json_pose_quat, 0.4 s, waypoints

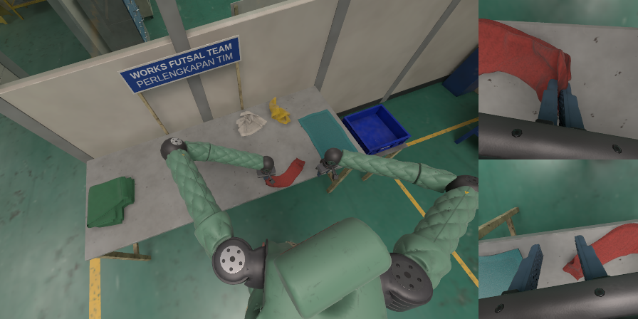R 617 -175 981, -1 0 -100, -51 86 0, 44. L 592 161 902, 1 0 -100, -26 96 0, 5. Base. Camera 71 156 2160, 45 14 -88, 12 -99 -9
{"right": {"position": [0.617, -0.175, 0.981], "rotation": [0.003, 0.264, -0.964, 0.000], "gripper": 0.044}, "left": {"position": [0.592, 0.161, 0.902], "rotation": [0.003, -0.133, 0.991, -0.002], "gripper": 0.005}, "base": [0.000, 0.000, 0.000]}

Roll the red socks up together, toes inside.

{"right": {"position": [0.617, -0.175, 0.982], "rotation": [0.001, 0.264, -0.964, -0.002]}, "left": {"position": [0.592, 0.161, 0.903], "rotation": [0.003, -0.132, 0.991, -0.003], "gripper": 0.000}}
